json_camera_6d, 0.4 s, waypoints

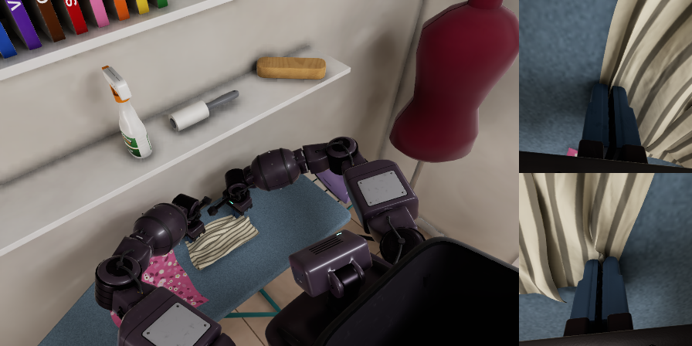R -77 140 1375, -1 64 77, -74 -52 42, 2. L -229 217 1307, -2 65 76, 74 52 -42, 2. Camera 1984, -2 -69 -72
{"right": {"position": [-0.077, 0.140, 1.375], "rotation": [-0.671, 0.564, -0.481, -0.741, -0.521, 0.423], "gripper": 0.002}, "left": {"position": [-0.229, 0.217, 1.307], "rotation": [0.670, -0.558, 0.490, 0.742, 0.519, -0.423], "gripper": 0.002}}

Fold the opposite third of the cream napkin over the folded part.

{"right": {"position": [-0.075, 0.133, 1.361], "rotation": [-0.680, 0.601, -0.421, -0.712, -0.679, 0.181], "gripper": 0.001}, "left": {"position": [-0.226, 0.209, 1.292], "rotation": [0.676, -0.590, 0.442, 0.709, 0.683, -0.173], "gripper": 0.004}}
